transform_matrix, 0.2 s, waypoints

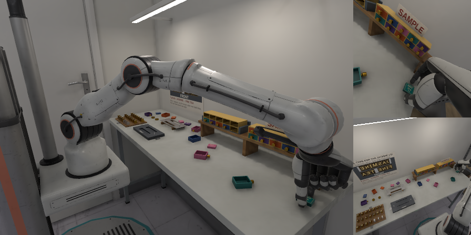R 523 -595 22, 2 0 -100, 100 9 2, 22, tips 21 36 177, 21 97 178, 9 62 105, -14 57 94, -31 56 84. Base. Camera -42 -792 405, 53 80 -28, 82 -57 -4
matrix: -0.085 0.996 0.015 0.523 0.996 0.085 0.000 -0.595 -0.001 0.015 -1.000 0.022; gripper: 0.022; thumb: 0.021 0.036 0.177; index: 0.021 0.097 0.178; middle: 0.009 0.062 0.105; ring: -0.014 0.057 0.094; little: -0.031 0.056 0.084
base: 0.000 0.000 0.000

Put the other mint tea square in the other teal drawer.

matrix: -0.095 0.995 0.015 0.523 0.995 0.095 -0.009 -0.595 -0.010 0.014 -1.000 0.020; gripper: 0.010; thumb: 0.021 0.041 0.177; index: 0.022 0.087 0.178; little: -0.030 0.056 0.084
base: 0.001 0.000 0.000
